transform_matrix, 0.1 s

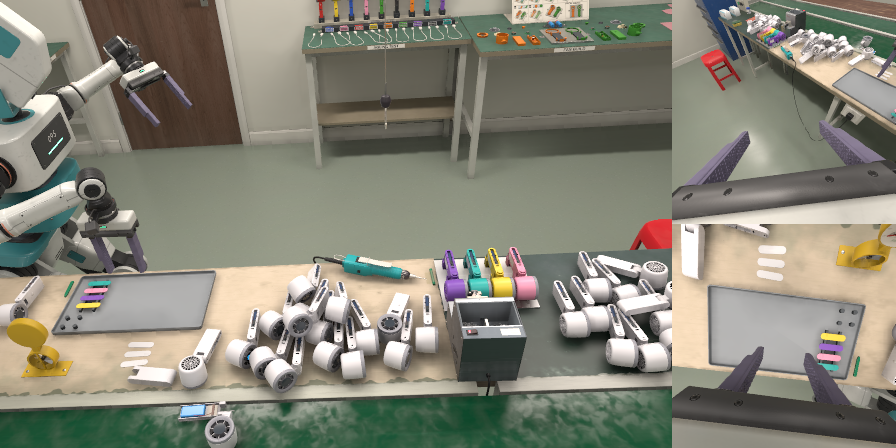R 457 -416 868, 0 0 -100, -100 3 0, 74. L 492 111 1045, 60 -38 -70, -54 -84 0, 128. Base. Camera 1059 -1422 1752, -4 79 -61, 100 0 -6
right matrix: -0.029 -1.000 0.000 0.457 -1.000 0.029 0.002 -0.416 -0.001 0.000 -1.000 0.868; gripper: 0.074
left matrix: 0.594 -0.540 0.596 0.492 -0.379 -0.842 -0.384 0.111 0.709 0.002 -0.705 1.045; gripper: 0.128
base: 0.000 0.000 0.000

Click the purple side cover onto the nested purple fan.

right matrix: -0.029 -1.000 -0.001 0.457 -1.000 0.029 0.001 -0.416 -0.001 0.001 -1.000 0.868
left matrix: 0.595 -0.540 0.596 0.492 -0.379 -0.842 -0.384 0.111 0.709 0.003 -0.705 1.045
base: -0.043 0.000 -0.002
